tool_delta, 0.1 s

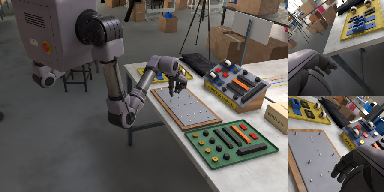R 174 626 1114, 0 100 0, 61 0 79, 35, tips 15 22 125, 23 72 125, 5 72 125, -11 40 67, -27 37 60. L -299 631 1482, 0 100 0, -62 0 -79, 96, tips 15 12 123, 26 -105 124, 5 -106 125, -16 -106 122, -40 -102 103. Base. Camera 773, 1 50 86, 100 -2 0

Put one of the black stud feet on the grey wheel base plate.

R500500510500500500501t500500500i500500501m500500500r500500499l500500500 L500500509t500500500i500500500m500500500 B500500500
